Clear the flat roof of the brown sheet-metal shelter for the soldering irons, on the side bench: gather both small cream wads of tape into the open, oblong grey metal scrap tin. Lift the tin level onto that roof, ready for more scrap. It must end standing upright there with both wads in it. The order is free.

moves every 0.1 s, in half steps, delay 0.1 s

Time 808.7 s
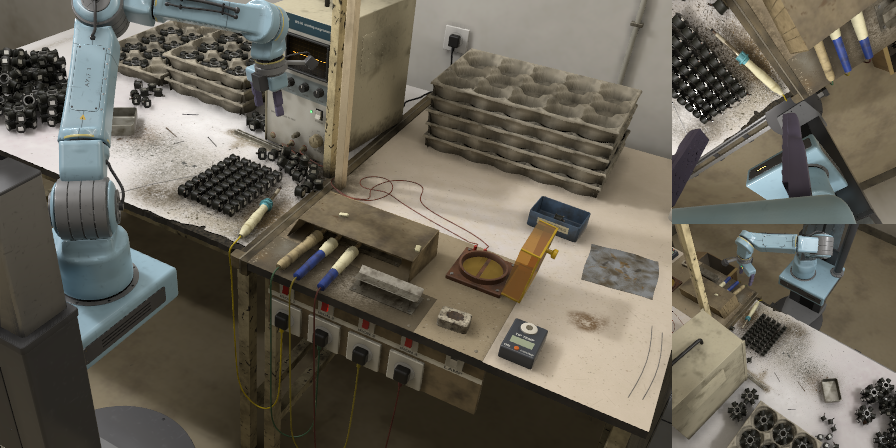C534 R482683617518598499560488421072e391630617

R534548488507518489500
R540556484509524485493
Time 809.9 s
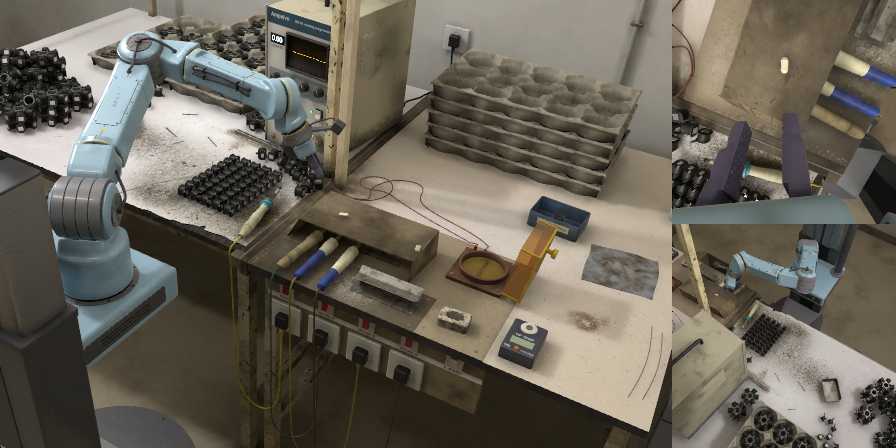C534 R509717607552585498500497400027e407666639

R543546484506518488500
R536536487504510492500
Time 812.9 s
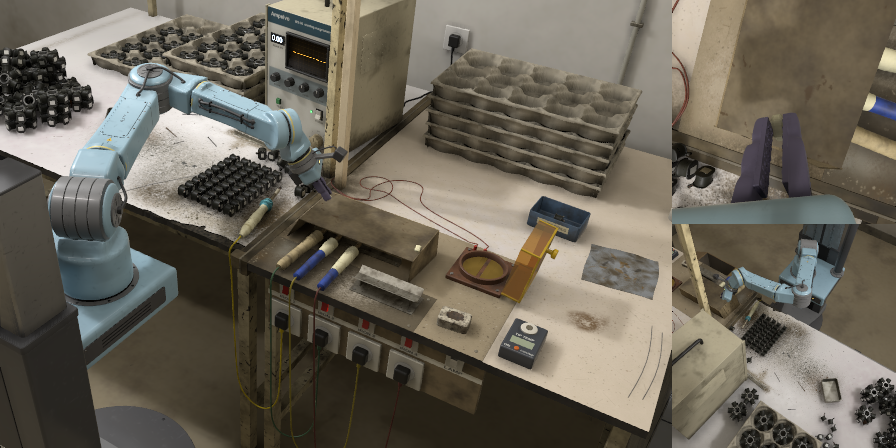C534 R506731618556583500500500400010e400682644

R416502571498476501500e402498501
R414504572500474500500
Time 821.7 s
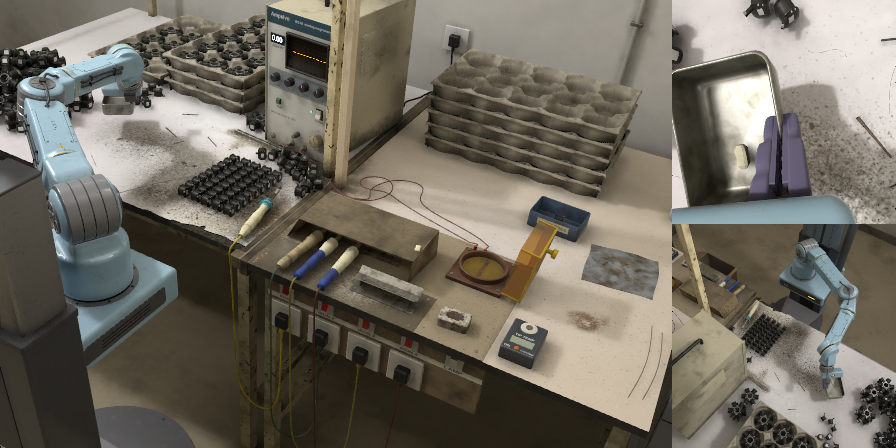C534 R370736737492580559599500513002e344689632

R562472443501516502500e472470481
R575472434500522500500e470472478
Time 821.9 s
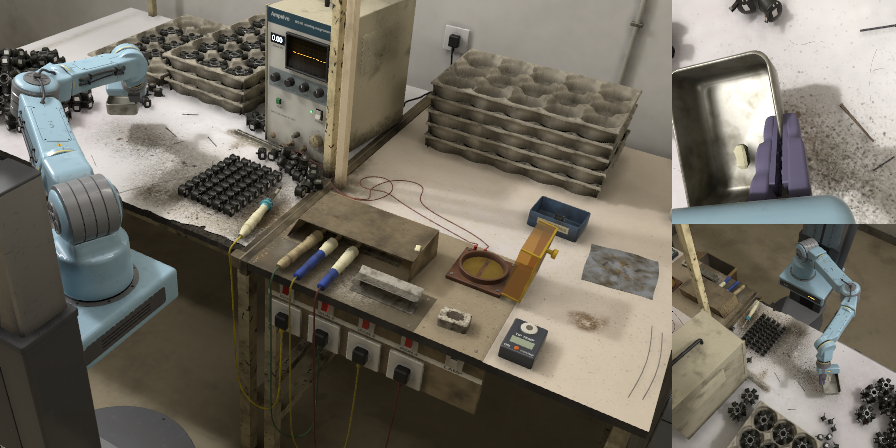C534 R377733732495580560600500508002e341685630

R583472427500526500500e476468479
R584476426500528500500e484470482
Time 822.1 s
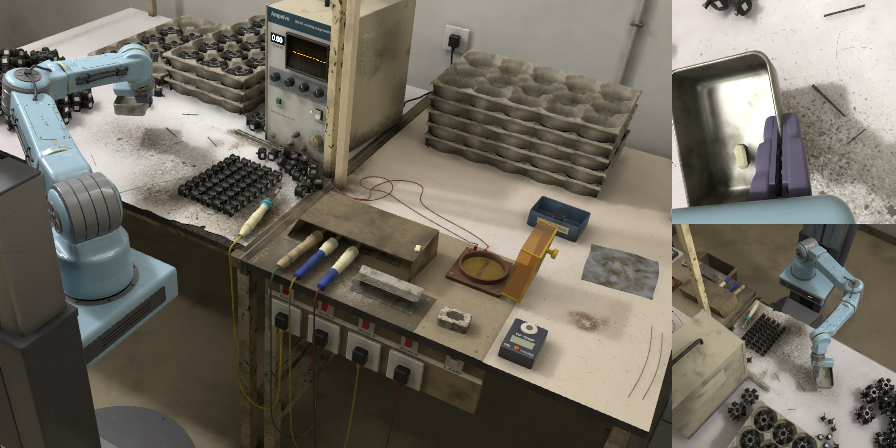C534 R386730724501580560600500499002e339682627

R587480427499530498500e488472484
R588484424499532498500e491480489
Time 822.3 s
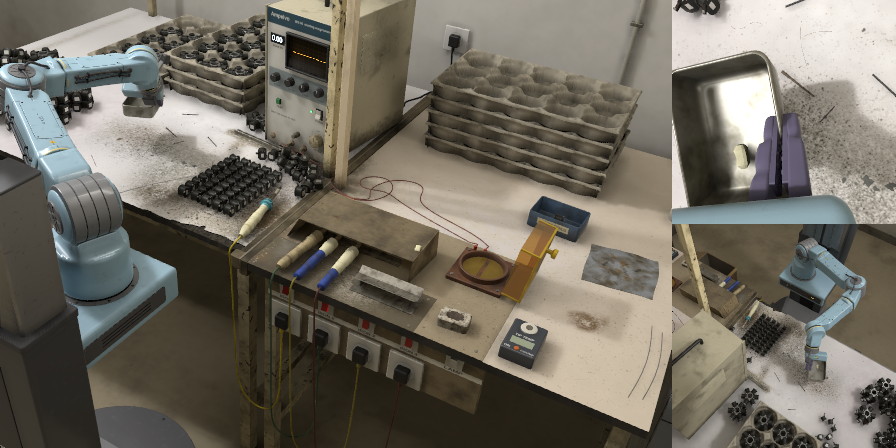C534 R395728716507580559599500488002e337678625

R588490424500534500500e494486492
R589494423500536500500e496492495
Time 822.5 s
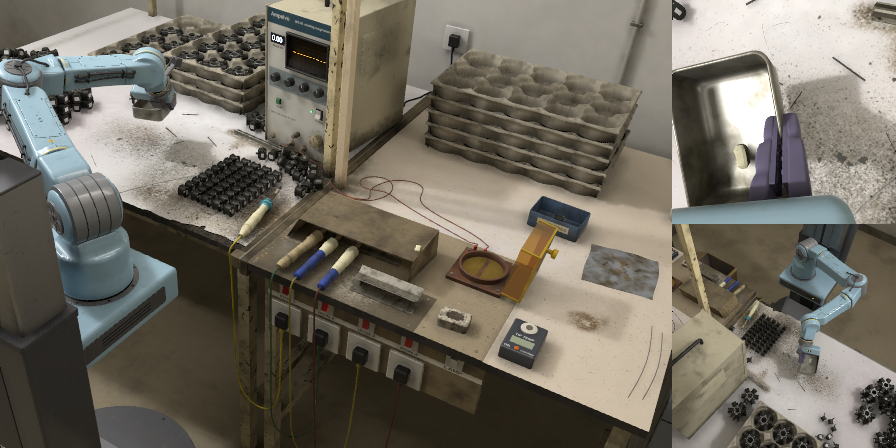C534 R405727707515580558597500475002e336677624

R588496424500536500500e504498502
R589498423500538500500e507500505
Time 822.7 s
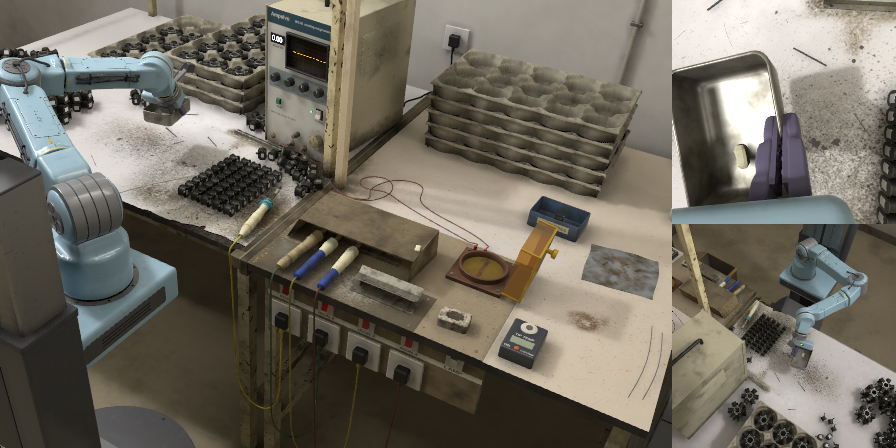C534 R414726699522580556593500462002e337676624

R588498424499538498500e512502509
R586500422497538500500e517504512
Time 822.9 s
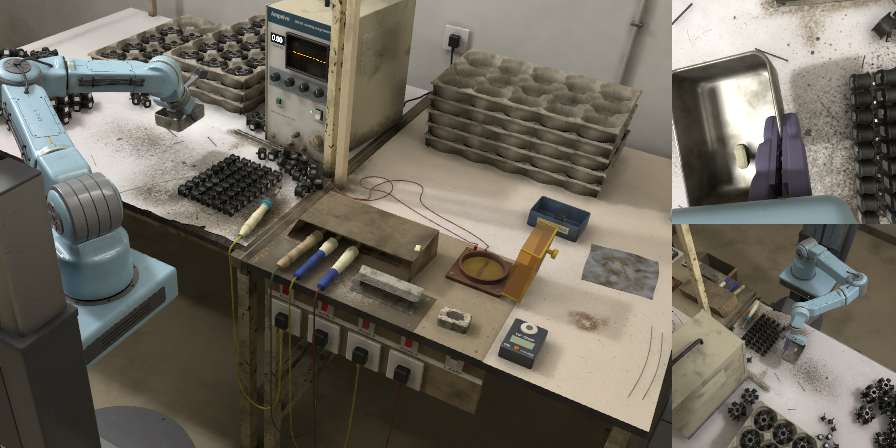C534 R424726691530580552586500450002e338676625

R586500422498538501500e520508515
R585500423500538500500e525510519
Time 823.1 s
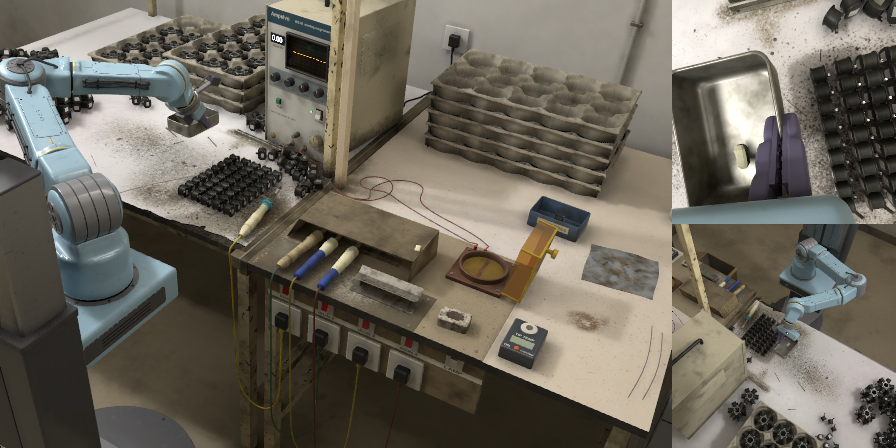C534 R434726682537580547578500438002e340677627

R583500425500538500500e529510521
R582500426500540500500e534506521
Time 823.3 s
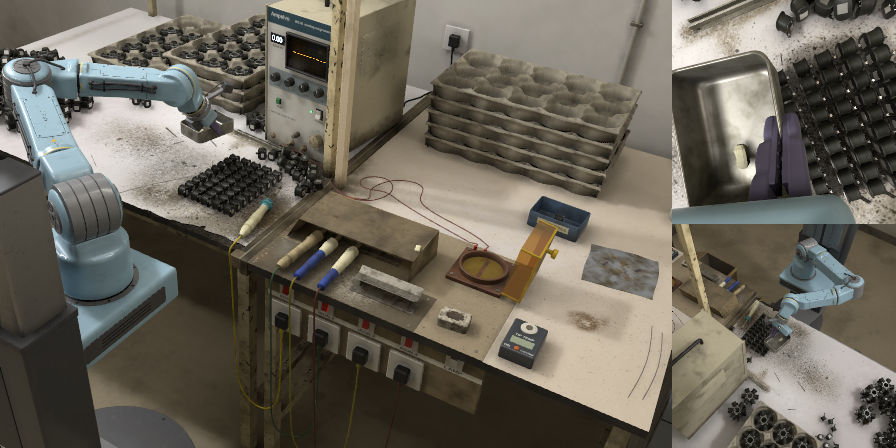C534 R443726674543580541568500427002e343678629

R583500425500540500500e538506523
R583500425499538498500
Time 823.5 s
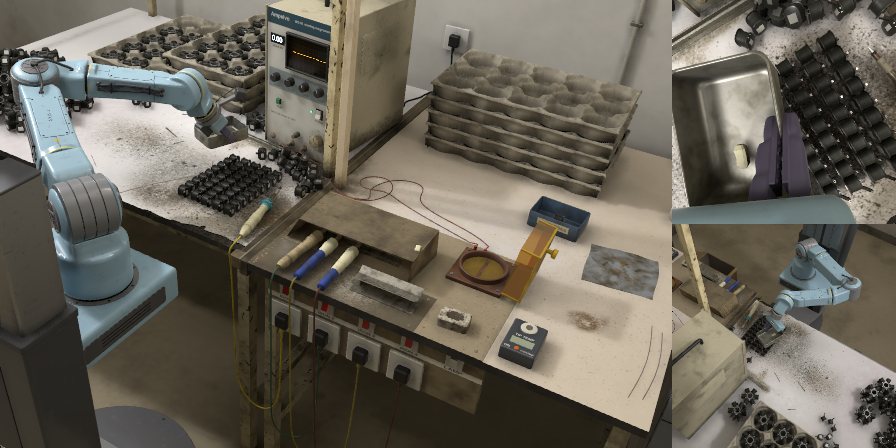C534 R452726665549580534556500417002e348679632

R580500424499538498500
R582500423500538500500
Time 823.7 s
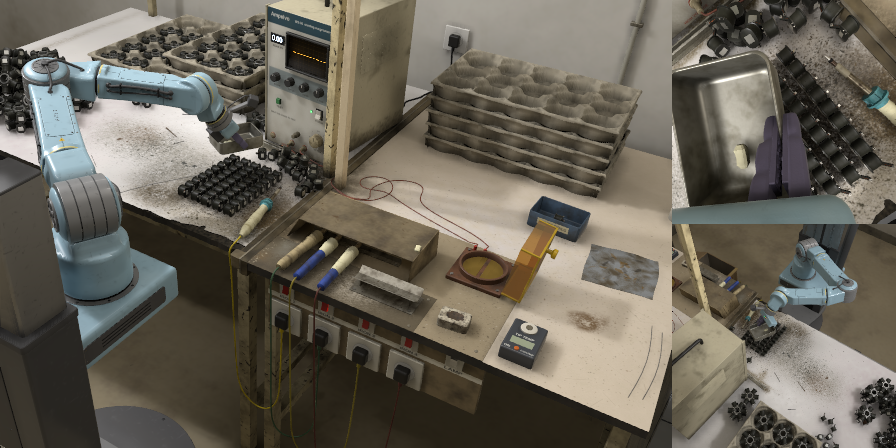C534 R461726657553580526544500410002e353679635

R584498422500538500500
R584498422500538500500e569514527
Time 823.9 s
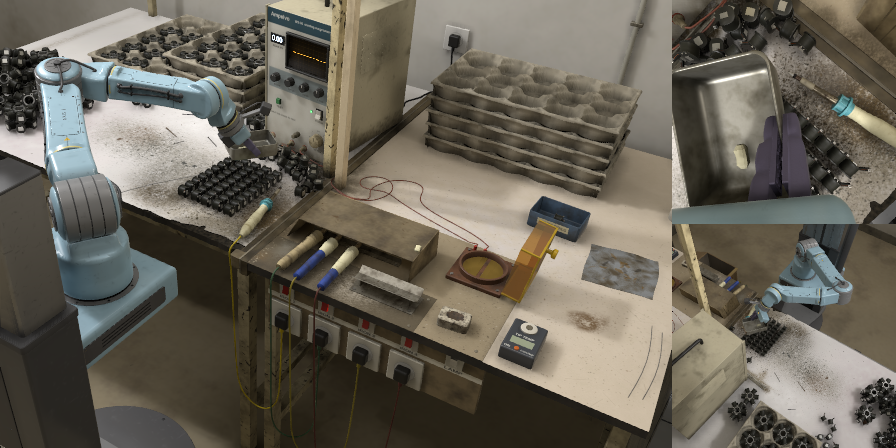C534 R473726647557580516527500404002e360679637

R581500421500538500500
R582500420500538500500
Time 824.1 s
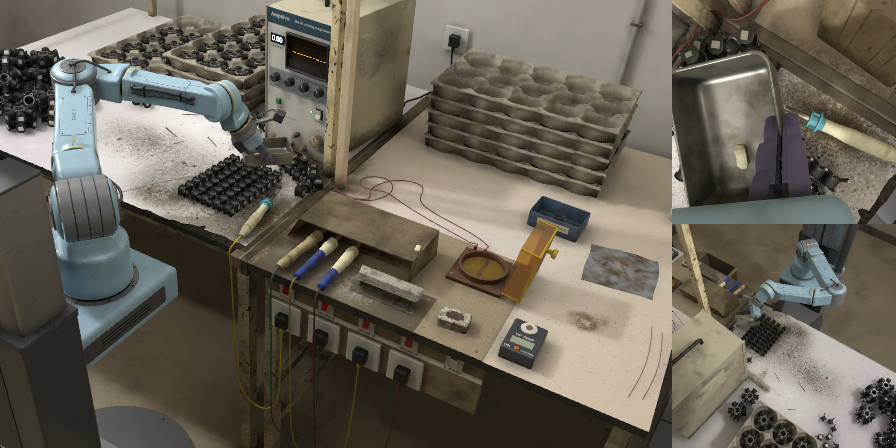C534 R479726640558581510516500401002e368681640

R584498422500536500500
R584500422500534500500
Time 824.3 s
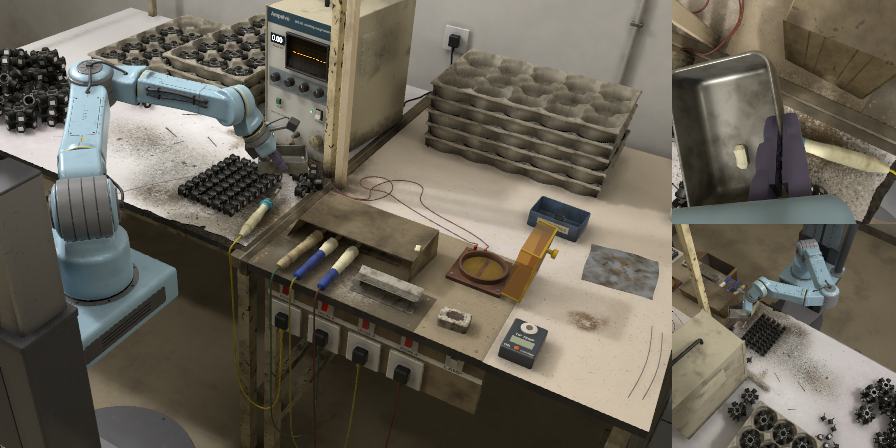C534 R489726631559581501502500400002e378682642

R582500420499532498500
R582500420499532498500e599516506
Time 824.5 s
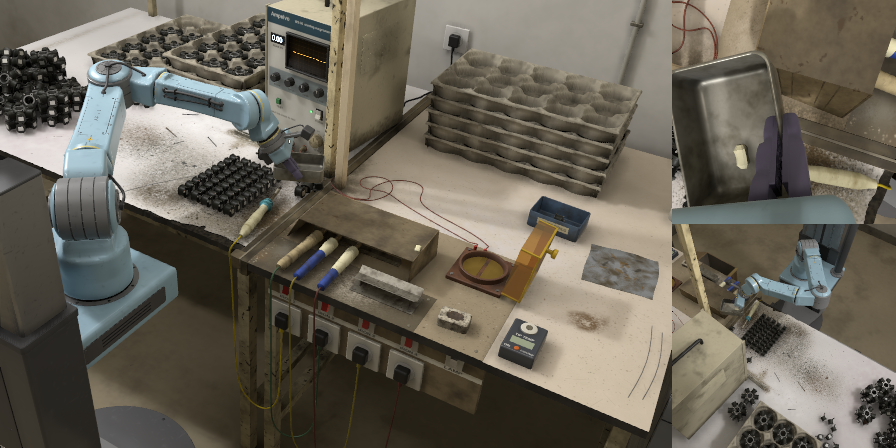C534 R498726622559580494490500401002e388683644

R582500423500530500500e596520503
R582500423500528500500e599512496
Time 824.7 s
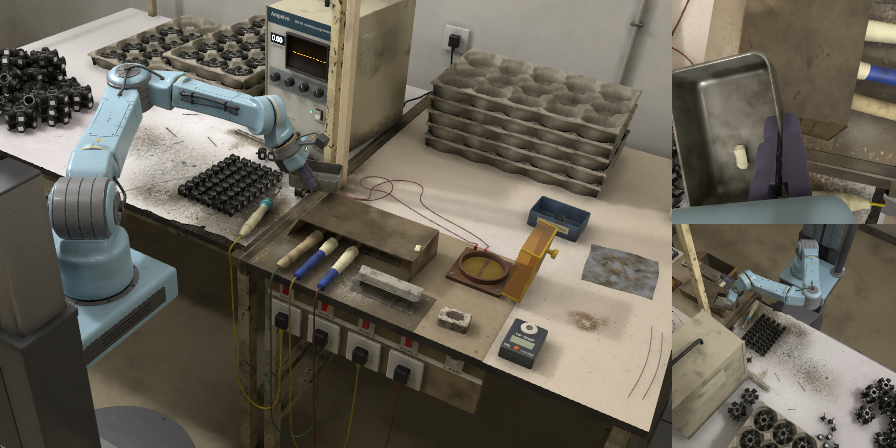C534 R509726612557580485475499403002e400685644

R581502421502526499500e601512489
R579508426502524499500
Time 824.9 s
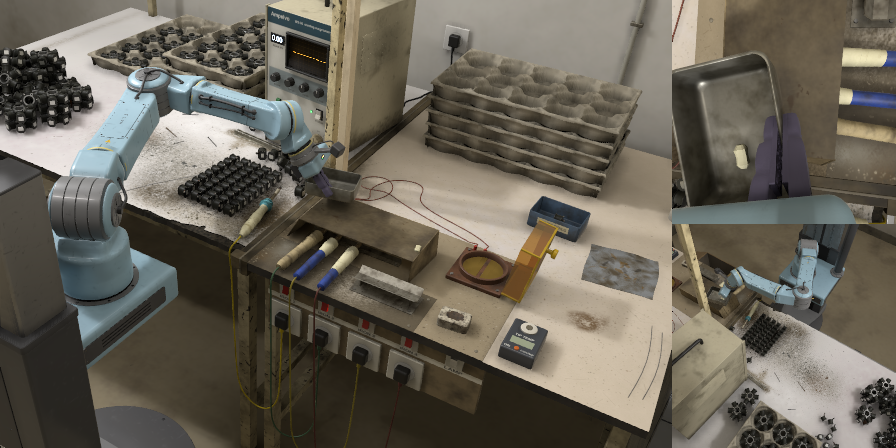C534 R516726605556580481468500405002e411686643

R574514432500518500500
R564518439500512500500
